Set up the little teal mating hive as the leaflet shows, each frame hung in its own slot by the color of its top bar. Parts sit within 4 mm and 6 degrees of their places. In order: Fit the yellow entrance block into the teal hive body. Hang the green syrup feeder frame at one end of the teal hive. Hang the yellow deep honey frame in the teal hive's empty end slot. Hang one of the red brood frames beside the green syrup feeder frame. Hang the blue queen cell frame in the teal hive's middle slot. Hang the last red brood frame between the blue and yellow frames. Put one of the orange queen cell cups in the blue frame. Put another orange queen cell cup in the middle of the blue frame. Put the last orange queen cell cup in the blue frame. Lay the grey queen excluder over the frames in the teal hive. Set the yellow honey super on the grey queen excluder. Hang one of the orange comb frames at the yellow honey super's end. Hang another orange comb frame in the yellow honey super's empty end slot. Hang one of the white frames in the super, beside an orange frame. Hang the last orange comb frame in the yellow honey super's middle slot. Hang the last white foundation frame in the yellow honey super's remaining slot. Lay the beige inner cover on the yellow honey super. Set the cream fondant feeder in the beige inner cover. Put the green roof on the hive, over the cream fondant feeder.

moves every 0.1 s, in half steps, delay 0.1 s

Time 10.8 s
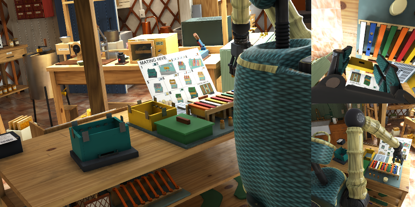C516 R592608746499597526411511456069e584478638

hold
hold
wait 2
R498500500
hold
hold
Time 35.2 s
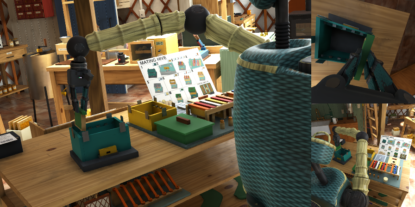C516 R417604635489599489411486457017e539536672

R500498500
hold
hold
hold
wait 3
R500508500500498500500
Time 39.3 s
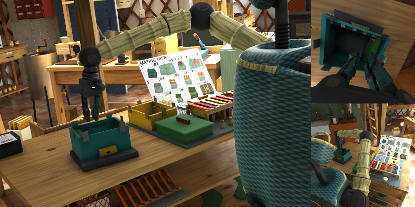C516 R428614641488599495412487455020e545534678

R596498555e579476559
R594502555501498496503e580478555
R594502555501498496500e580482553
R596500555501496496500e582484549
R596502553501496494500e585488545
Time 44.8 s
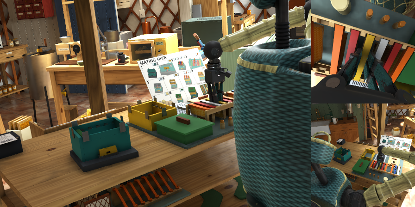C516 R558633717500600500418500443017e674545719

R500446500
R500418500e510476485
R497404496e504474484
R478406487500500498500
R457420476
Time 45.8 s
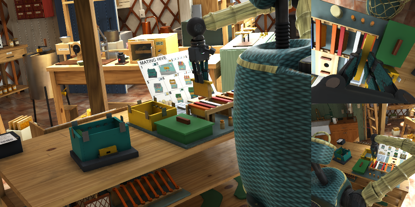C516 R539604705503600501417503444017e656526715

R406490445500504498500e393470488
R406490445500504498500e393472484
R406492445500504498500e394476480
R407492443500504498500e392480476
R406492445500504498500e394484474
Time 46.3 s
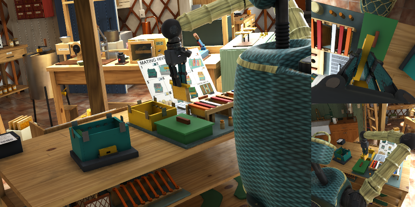C516 R514601690507600501415506448017e626517710

R404490445500504498500e395488470
R406492445500504498500e398492466
R406492445502504498500e400494463
R407490443502504498500e401498459
R407492443e403502455
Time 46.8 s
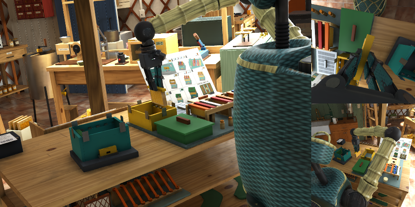C516 R488599675510599501413510451017e597514701

R406494445500502498500e403506453
R406492445500504498500e404510449
R406494445500504498500e406512445
R408498446502502498500e409518444
R410502448502502500500e413522444
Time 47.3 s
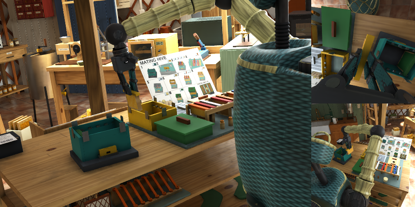C516 R463597659514599501412513454017e570516688

R423514456500502500500e426526452
R440524466500502500500e440526464
R466530479e462522481
R487526492e482514496
R498516500
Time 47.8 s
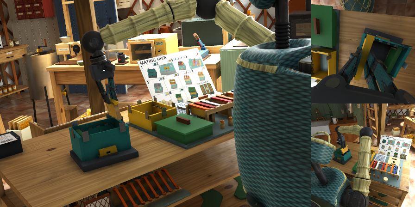C516 R444602648515599502412514455017e551523676

hold
hold
hold
hold
hold
hold
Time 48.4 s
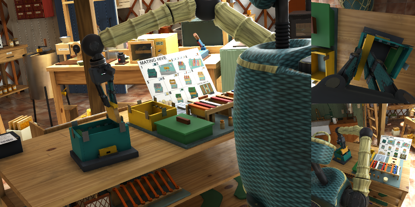C516 R444604648514599502412514455017e550524676

hold
hold
hold
R502498500
hold
hold
R500500500
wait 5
R498506500
R498516498
R500534498
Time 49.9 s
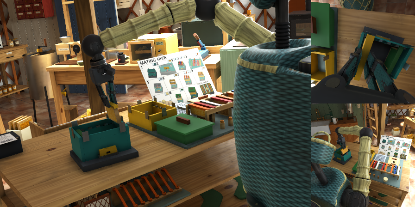C516 R444605648514599502412514455017e550524676

R500546498e491518507
R501552496e489522509
R503552496e491520507
R503546496e491518505
R503536496e493516505
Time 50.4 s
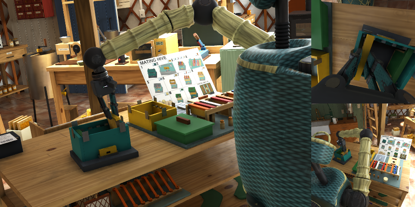C516 R444618648515599502412514455017e548528678

R500526502e494510503
R499520504e496508503
R502516502504502501500e498504502
R504512501506502503500e500496498
R506510501506500503500
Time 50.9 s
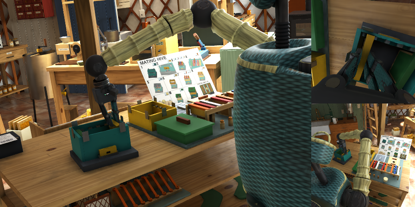C516 R445625648514599503411514456017e547531679

R508508501506500503500
R506510501
R504512501502500500500
R504512501
hold
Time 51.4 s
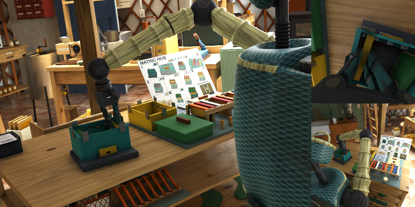C516 R445627648512599507411514456017e547529678

hold
R500500500500500500500
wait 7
R500500500500500500510
hold
hold
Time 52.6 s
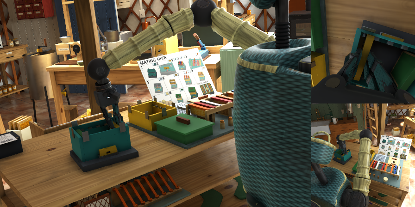C516 R445627648512599506411514456022e547530678

R504490501
R502474500
R504454503502502500493
R511440506e520474501
R534446519500498500500
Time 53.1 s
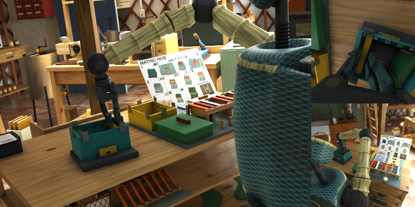C516 R446620648512599507411514457020e548527677

R564464539498496502503
R584480551e584468553
R594492555498496502500e589478560
R592500554498496502500e589482556
R592502552498496502500e592486552
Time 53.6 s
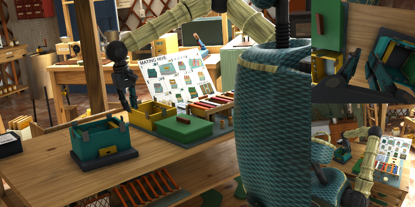C516 R465614660509599506412511454023e567519688

R592502552498496502500e592490550
R592504552498496502500e592494548
R592504554498496502500e595498545
R592504554498496502500e597502541
R592504552498496502500e600504539
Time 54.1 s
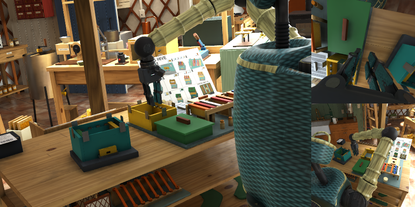C516 R490615675506600505414508450023e593516701

R590504552498496502500e600508535
R590504552498496502500e603510532
R592504554498496502500e605514528
R592504554498496502500e606518524
R590506552498496502500e606522520
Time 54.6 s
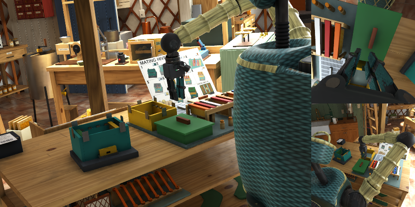C516 R515616690503600503415504447023e622518711

R588506552498496502500e605526516
R588506552498496502500e605530514
R581510547e595532511
R567516539500496500500
R547522528500496500500
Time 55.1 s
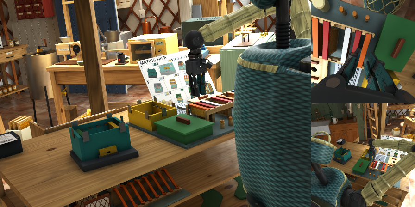C516 R538618703500600501417501444023e651526716

R524522515
R511518506
hold
hold
hold
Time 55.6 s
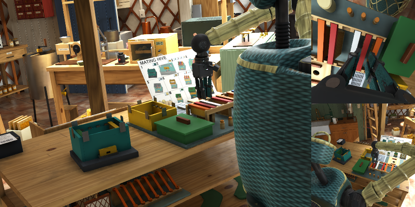C516 R544622707500600501418500443023e659530716

hold
hold
R498500500
hold
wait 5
R500518498
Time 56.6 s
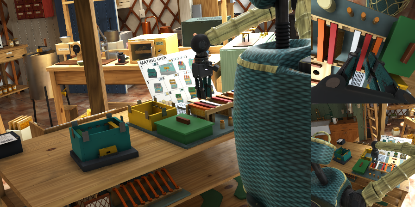C516 R543622707500600501418501443023e658530716

R501536496e492518511
R498540498
R500534500
R500526498
R500520498
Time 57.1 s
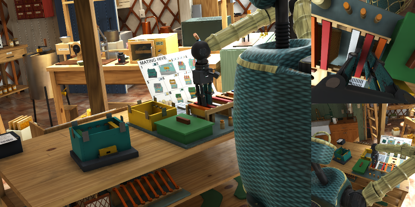C516 R544631706501600500418501443023e656533718

R498512500
hold
hold
R500498498500500500487
hold
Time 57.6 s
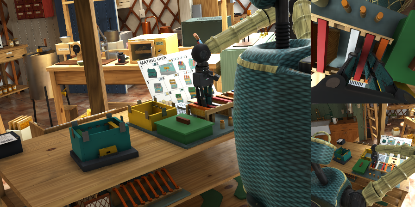C516 R543633706500600501418501443022e655533719

hold
hold
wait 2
R500476500
R500450500e515490492
R498422498
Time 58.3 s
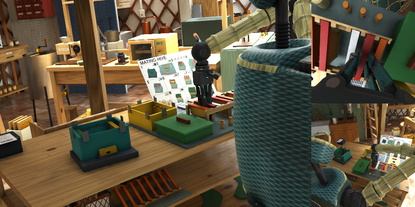C516 R544630707500600501418501443017e656533718

R496408497
R481404491e499464480
R462416479e476466485
R438442466498502500500e441464488
R419468455498504500500e415462489
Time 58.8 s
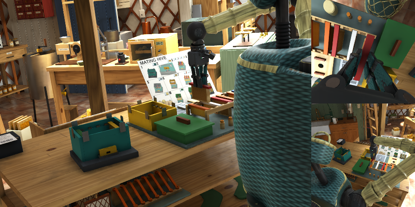C516 R538607703500600500418500443017e657525714

R408482450e401466489
R406488447500504500500e399474489
R408490448498504500500e401478485
R408492450e403482483
R408490450498504502500e404486479
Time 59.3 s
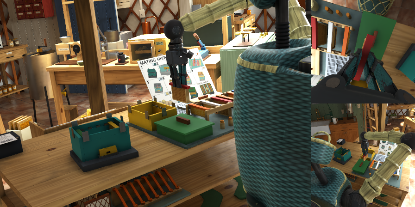C516 R514602689502600499416501446017e631516710

R408490448e406488478
R408490448500504502500e404492475
R408490450500504500500e405494471
R408490450e407496468
R408490448500504502500e410500466
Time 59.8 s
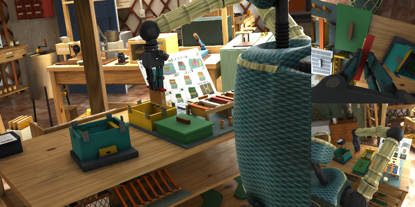C516 R489600675502600498414501448017e604513703

R408492448498504502500e412502464
R408492450498504502500e412506460
R408494450e413510458
R408496448500504502500e413514456
R408496450e413516454
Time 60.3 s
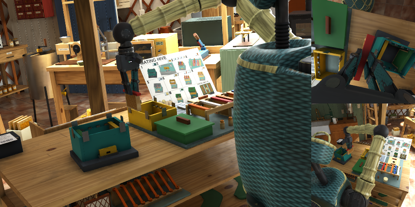C516 R464598661502600497413500451017e579514692

R408496450500502500500e414520450
R408498450500504500500e414524446
R408502450500504502500e416526445
R408502450500504502500e419530443
R412506450e421536441
